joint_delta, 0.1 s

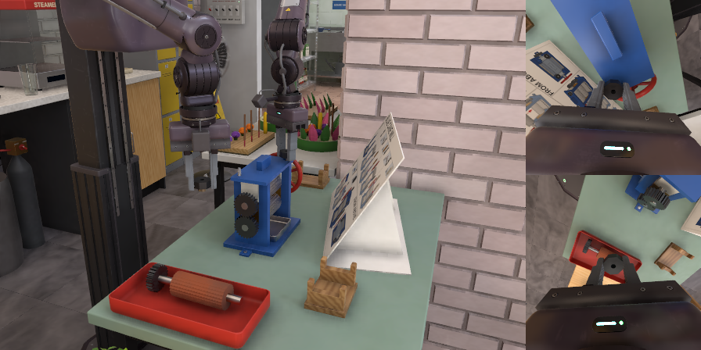R joints 98 52 -125 113 -61 -6 -160, 401 -234 222, 0 0 -100, 78 62 0, 32. L joints 98 17 -130 99 -52 2 -128, 434 81 198, 0 0 -100, -88 47 0, 32. Torso joints 925. Base. Camera 908 -932 552, -44 83 -35, 88 47 0

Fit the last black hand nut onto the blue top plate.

R499499500498501500500468 L512485473499527510322468 T501 B500500500
